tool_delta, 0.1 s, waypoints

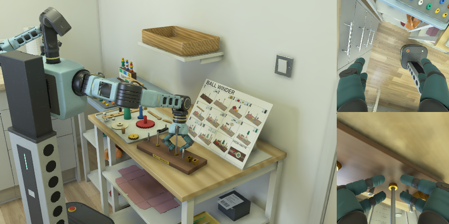R 40 790 1380, -7 96 -27, 97 1 -23, 25, tips 19 -21 109, 19 21 109, -19 21 109, -19 -21 109. L -675 574 1991, 0 100 0, 81 0 -58, 112, tips 19 66 131, 19 -66 131, -19 -66 131, -19 66 131. Base. Camera 1620, 0 40 92, 100 0 0

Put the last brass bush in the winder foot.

R520493465500500500499t500500501i500500500m500500500r500500500 L500499500 B500500500
